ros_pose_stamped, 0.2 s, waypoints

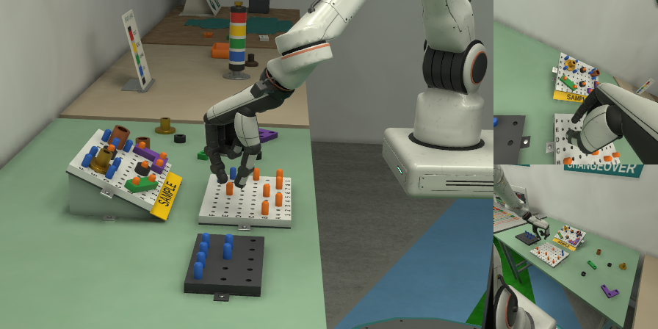R 560 333 94, -1 -2 -100, 79 -61 0, 6, tips 21 47 176, 22 87 178, 9 62 105, -14 57 93, -30 55 85. Camera 595 1799 591, -4 -95 -31, -100 3 3
pose: {position: {x: 0.5596, y: 0.3332, z: 0.0940}, orientation: {x: 0.896, y: 0.443, z: -0.007, w: 0.005}}
gripper: {position: 0.0061}
thumb: {thumb_x: 0.0212, thumb_y: 0.0467, thumb_z: 0.1762}
index: {index_x: 0.0219, index_y: 0.0865, index_z: 0.1782}
middle: {middle_x: 0.0090, middle_y: 0.0616, middle_z: 0.1047}
ring: {ring_x: -0.0141, ring_y: 0.0574, ring_z: 0.0934}
little: {little_x: -0.0300, little_y: 0.0550, little_z: 0.0847}

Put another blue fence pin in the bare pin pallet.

pose: {position: {x: 0.5618, y: 0.3894, z: 0.0940}, orientation: {x: 0.896, y: 0.445, z: -0.005, w: 0.001}}
gripper: {position: 0.0063}
thumb: {thumb_x: 0.0215, thumb_y: 0.0463, thumb_z: 0.1761}
index: {index_x: 0.0217, index_y: 0.0863, index_z: 0.1782}
middle: {middle_x: 0.0089, middle_y: 0.0616, middle_z: 0.1049}
ring: {ring_x: -0.0143, ring_y: 0.0573, ring_z: 0.0939}
little: {little_x: -0.0301, little_y: 0.0556, little_z: 0.0839}
